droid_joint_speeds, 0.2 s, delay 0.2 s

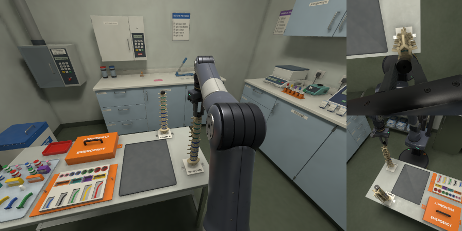R joints 12 31 44 0 105 -24, 542 -107 407, -1 0 -100, 20 -98 0, 30. Torso joints 433. Base. Head -12 32. Camera 28 134 740, 83 -18 -53, -21 -98 0

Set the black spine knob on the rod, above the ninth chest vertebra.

[0.02, -0.01, 0.01, 0.00, 0.00, -0.02, 0.81, 0.000, 0.000, 0.000, 0.00, 0.00, 0.00]
